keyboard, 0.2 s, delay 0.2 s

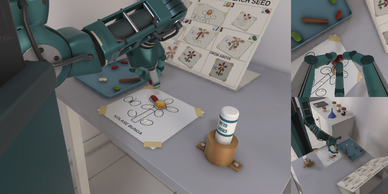R 31 297 598, 24 87 44, 95 -12 -29, 18, tips 0 -16 152, 15 9 152, -15 9 152. Base. Camera 366, 2 52 85, 100 -3 0

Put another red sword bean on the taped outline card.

> d17 f2 s10 k6 e4 j3 x14 thumb 0 -2 1 index 3 1 1 middle -2 1 1
